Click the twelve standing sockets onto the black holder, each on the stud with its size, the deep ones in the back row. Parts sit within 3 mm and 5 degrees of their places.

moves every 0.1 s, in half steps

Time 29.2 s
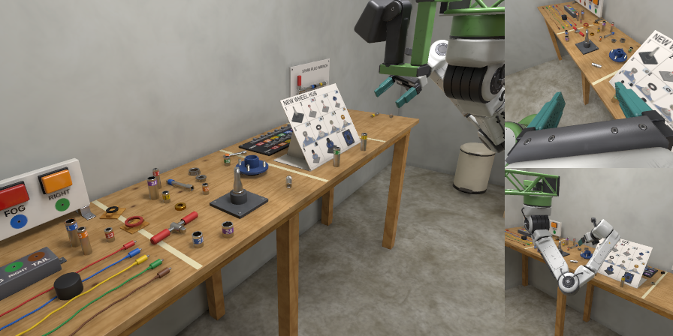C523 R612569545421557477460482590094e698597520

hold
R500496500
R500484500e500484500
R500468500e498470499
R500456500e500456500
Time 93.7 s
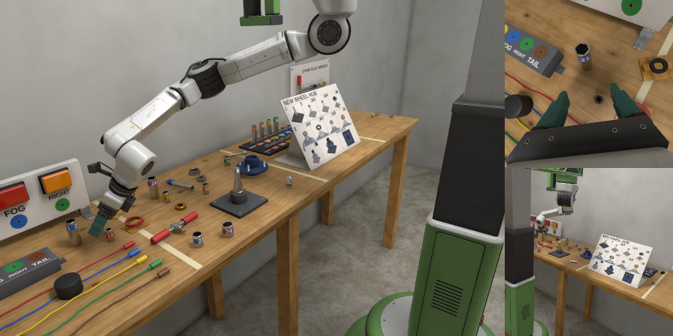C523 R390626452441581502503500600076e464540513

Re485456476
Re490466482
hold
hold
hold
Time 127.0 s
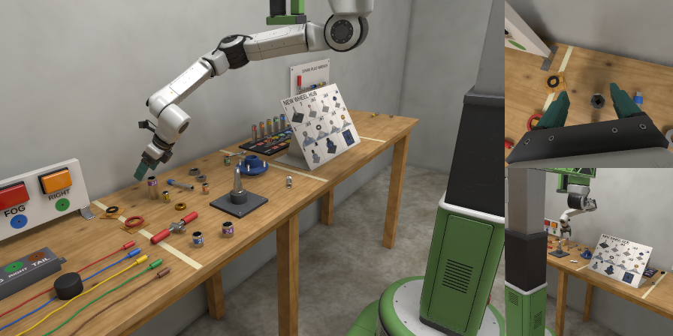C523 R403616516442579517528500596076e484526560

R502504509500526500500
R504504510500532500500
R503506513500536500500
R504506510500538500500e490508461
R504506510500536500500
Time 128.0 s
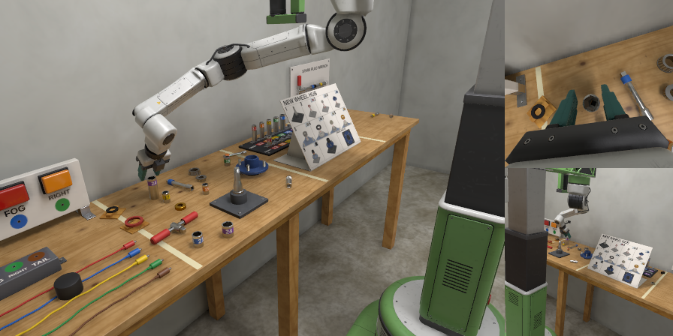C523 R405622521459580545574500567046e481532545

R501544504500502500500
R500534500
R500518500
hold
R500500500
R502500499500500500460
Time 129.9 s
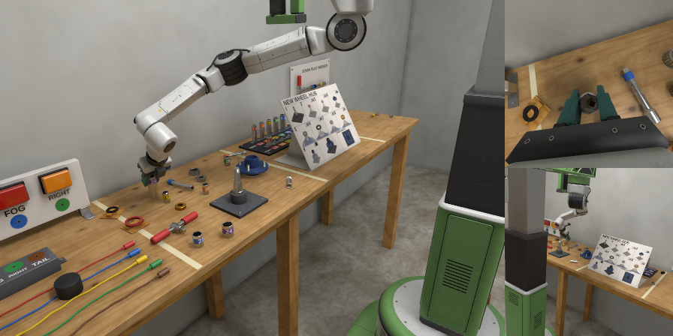C523 R405624521459579545574500567031e481536542

R500408503500502500500
R503394503
R515388514500504500500
R530398529500506500500
R551428553500510500500
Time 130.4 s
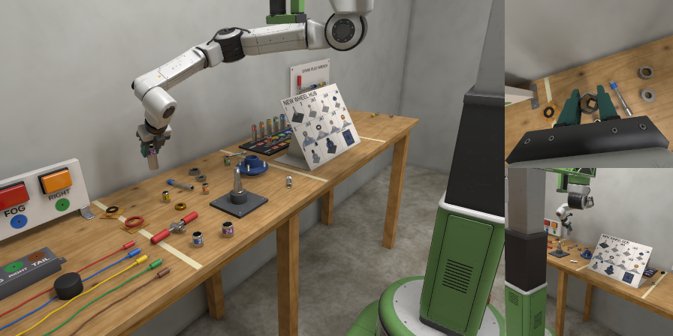C523 R408601524460579546576500565031e481520554

R568456573500514500500
R578482584502514499500
R582494585502514499500
R582500585500514500500
R583500587500514500500e547480579
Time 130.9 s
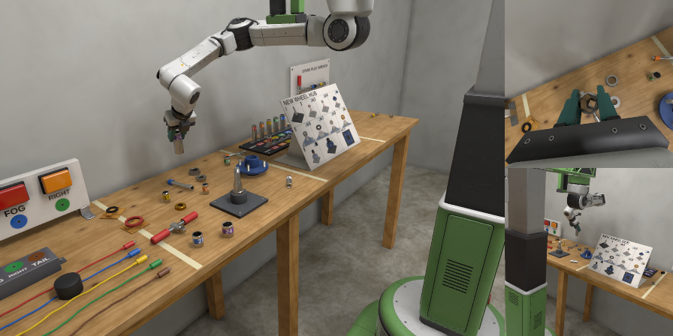C523 R429595547466579551584501555031e490513576

R583500587502514499500e549480572
R583500584502514499500e553480568
R583500584500514500500
R582498585499514498500
R582498585499514498500
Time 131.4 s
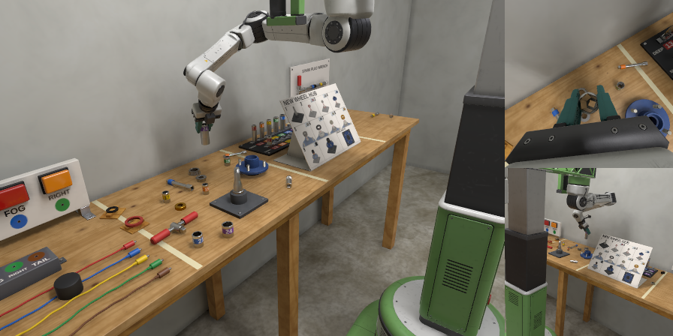C523 R450595569473579554590500544031e506508594

R580498584500514500500
R582500583500512500500
R582498583500512500500e579478551
R580498584502514499500e579478545
R580498584502514499500e579476540
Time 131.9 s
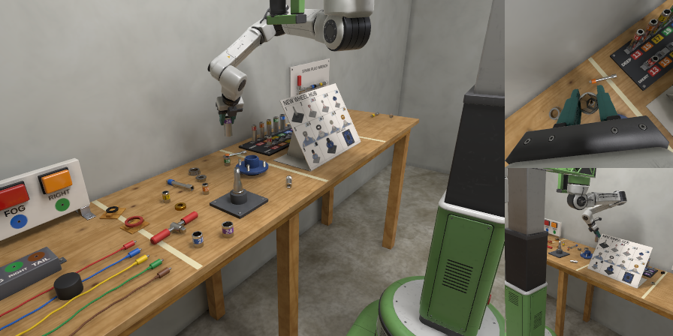C523 R472596591480579557594500533031e526503609

R582500583500514500500e584476536
R582496583500514500500
R582500583500514500500
R580498584500512500500
R582498583500512500500e590474515
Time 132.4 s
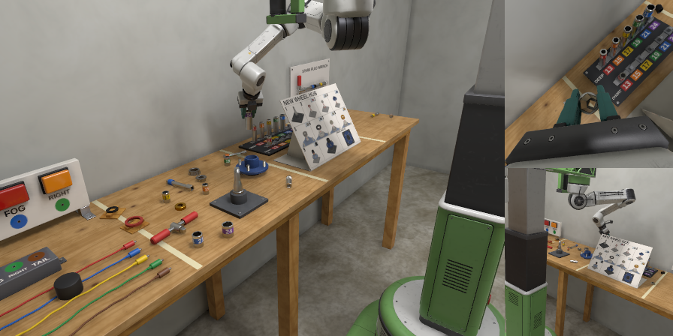C523 R493596613486580559598500522031e550497617

R582498583502512499500e584472509
R580498584502514499500e580474504
R579498585500514500500e586478502
R576496588500514500500e580480497
R574498589500514500500e587496496
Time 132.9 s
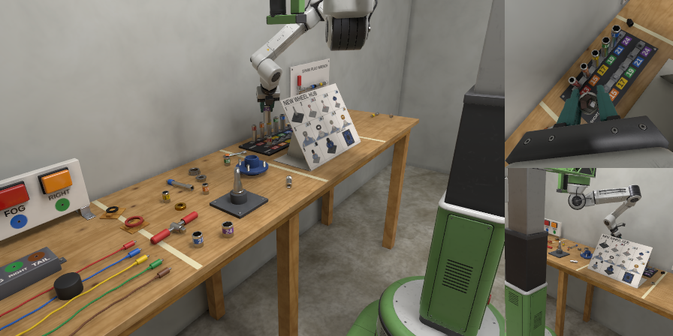C523 R513595636494579561600500510031e571491618

R568498594500512500500e588510495
R564498595500512500500e571510494
R559498599500514500500e549500492
R555498600500514500500e532500494
R550498604501514502500e523504496
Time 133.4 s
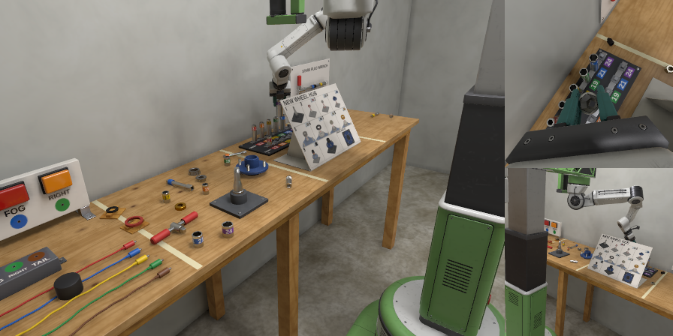C523 R528596659501580560600500499031e588493617

R545496604501514502500
R541498605500512500500
R538498608500512500500
R536498609502514499500
R535504605502514499500
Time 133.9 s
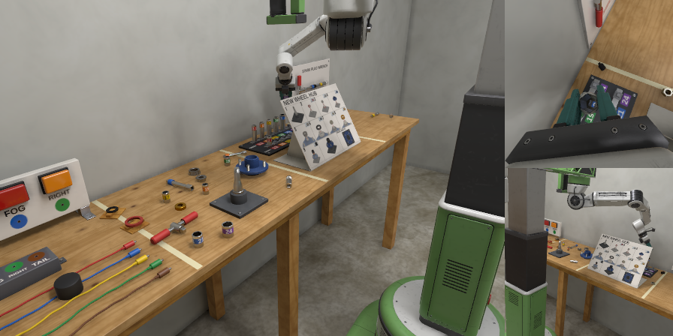C523 R540596690509579560599499485031e589498617

R529526591500512500500
R523550573501508502500
R514572544
R504582517
R500576503500500500500e486570499
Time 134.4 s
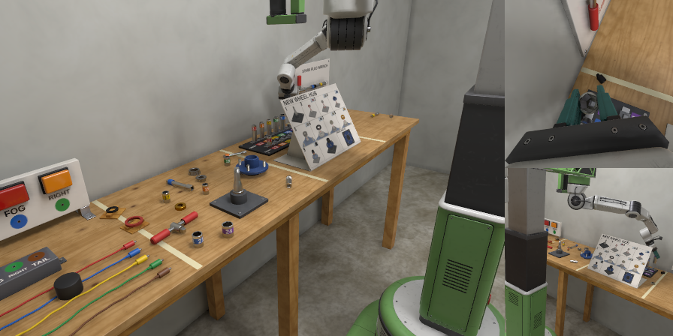C523 R544612703512579560598500480031e584515619

R497556497
R499530496
hold
hold
hold
hold
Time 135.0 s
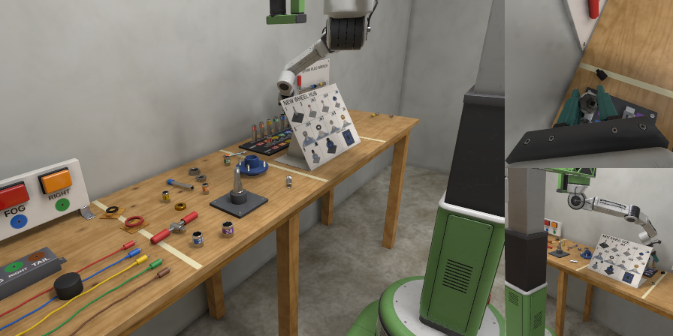C523 R544618703512579560598500480031e583522619

R500506500
R500514500
R499520498
R499518498
R499520498
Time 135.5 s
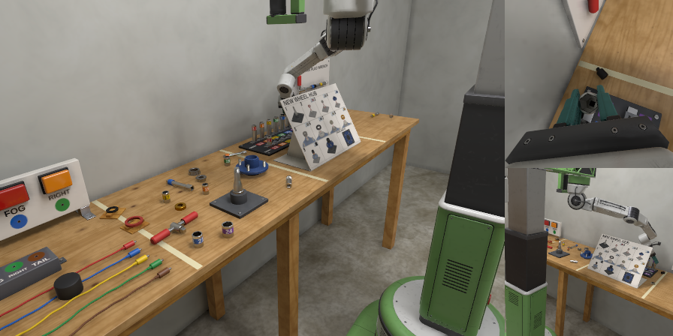C523 R544621703512579560598500480031e581525619

R499520498
R500524497
R500528497
hold
hold
R499512498498500501510
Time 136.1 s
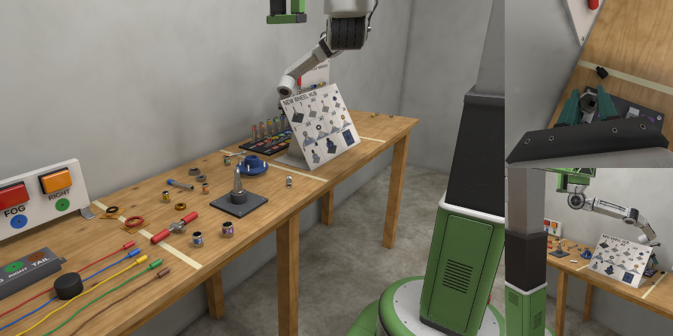C523 R544623703512579560598500480031e580527618

R499502498498500501509
hold
R500500497
hold
hold
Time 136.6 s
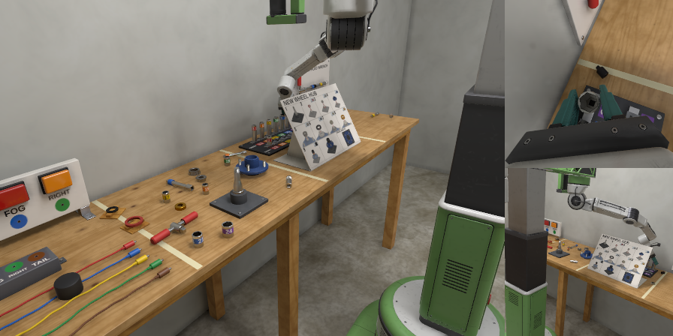C523 R544623703512579560598500480040e581527618

hold
hold
hold
R499472496
R496442490
R494414484
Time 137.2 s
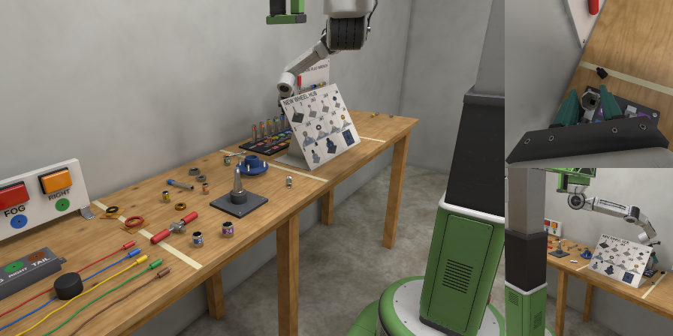C523 R544617702512579560598501480040e583522619

R486408472499498498536
R464426452499488498500
R442458433499476498500
R426488424499468498500
R422504419499468498500
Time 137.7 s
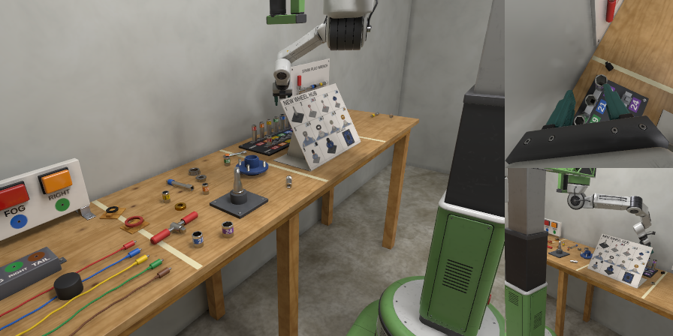C523 R533603689504579561600499495058e588507619

R420510416499468498500e483486502
R417510416499468498500e476486502
R417510416499466498500e474496504
R420512416497466500500e470502505
R421512415497468500500e469500503
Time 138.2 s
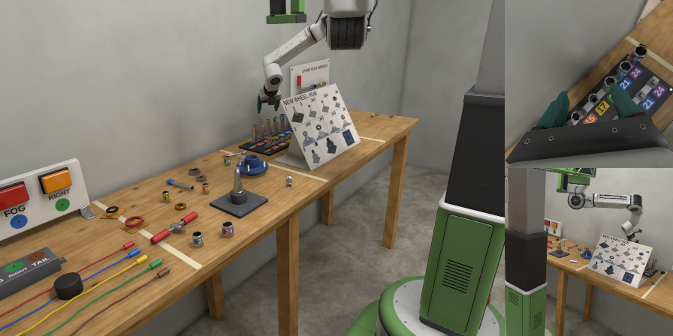C523 R511605667487580558597498525076e582505620

R421508415500468500500e466500503
R423508411500466500500e466506503
R424510409499466498500e460506503
R429510408499466498500e457510503
R432510406499466498500e459512501
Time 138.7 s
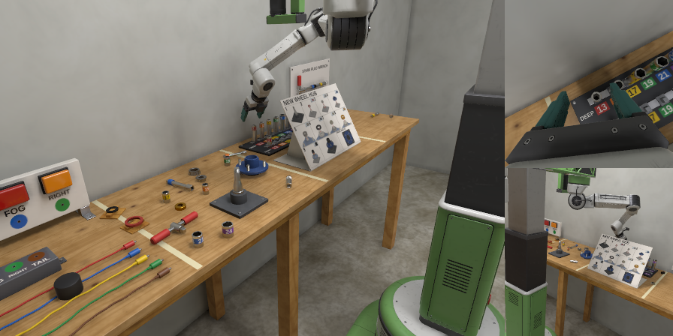C523 R491608644471581551585498552076e571506620

R436510402499466498500e457510500
R439510399497466500500e455512500
R444510395497466500500e453512498
R449510396500466500500e452514496
R453510393500466500500e449516496
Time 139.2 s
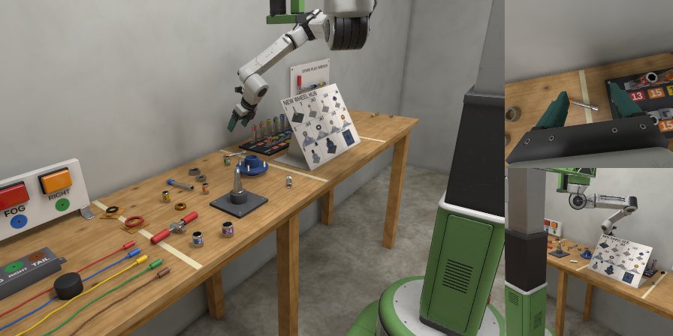C523 R476611617457582539565498576076e560509620

R455508393499466498500e448512495
R460510389499466498500e449516493
R464510388499466498500e448518489
R470510386497466500500e450518488
R473508386497466500500e446518483
